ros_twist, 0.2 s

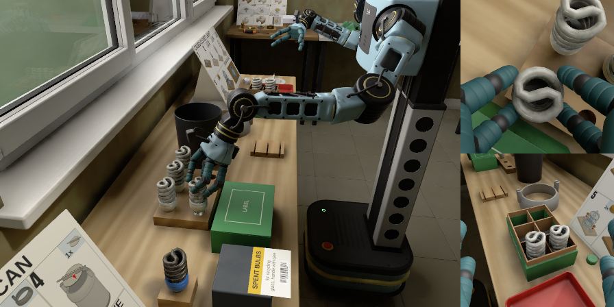R 378 -313 1000, 40 86 -31, 91 -43 0, 112, tips 19 -66 131, 19 66 131, -19 66 131, -19 -66 131. L 561 614 871, 43 25 -87, 50 -87 0, 30, tips 19 24 131, 19 -23 131, -19 -22 131, -19 23 131. Base. Camera 377 1301 1373, 13 -85 -51, -99 -15 0

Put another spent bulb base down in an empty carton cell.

right_twist: {linear: {x: 0.000, y: 0.000, z: 0.000}, angular: {x: 0.00, y: 0.00, z: 0.00}}
right_gripper: {position: 0.112}
right_thumb: {thumb_x: 0.000, thumb_y: 0.000, thumb_z: 0.000}
right_index: {index_x: 0.000, index_y: 0.000, index_z: 0.000}
right_middle: {middle_x: 0.000, middle_y: 0.000, middle_z: 0.000}
right_ring: {ring_x: 0.000, ring_y: 0.000, ring_z: 0.000}
left_twist: {linear: {x: -0.024, y: -0.083, z: 0.154}, angular: {x: 0.00, y: 0.01, z: -0.27}}
left_gripper: {position: 0.015}
left_thumb: {thumb_x: 0.000, thumb_y: 0.000, thumb_z: 0.000}
left_index: {index_x: 0.000, index_y: 0.000, index_z: 0.000}
left_middle: {middle_x: 0.000, middle_y: 0.000, middle_z: 0.000}
left_ring: {ring_x: 0.000, ring_y: 0.000, ring_z: 0.000}
cmd_vel: {linear: {x: 0.000, y: 0.000}, angular: {z: 0.00}}
